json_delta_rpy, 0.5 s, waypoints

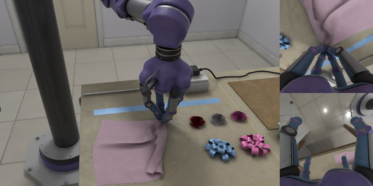R 709 -204 930, 0 0 -100, -21 98 0, 195, tips 0 -110 179, 109 0 179, 0 109 179, -109 0 179. L 657 282 774, 0 0 -100, -11 -99 0, 0, tips 0 10 181, 12 -2 181, 0 -9 183, -10 1 183. Camera 1118 30 1217, -76 30 -58, 36 93 0

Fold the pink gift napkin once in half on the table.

{"right": {"position": {"x": 0.0, "y": 0.0, "z": 0.1}}, "left": {"position": {"x": -27.4, "y": 7.0, "z": -6.9}, "thumb": {"thumb_x": 0.0, "thumb_y": -26.9, "thumb_z": -17.9}, "index": {"index_x": -38.4, "index_y": 1.6, "index_z": -28.0}, "middle": {"middle_x": -0.2, "middle_y": 39.2, "middle_z": -27.6}, "ring": {"ring_x": 39.7, "ring_y": -1.2, "ring_z": -27.9}}}
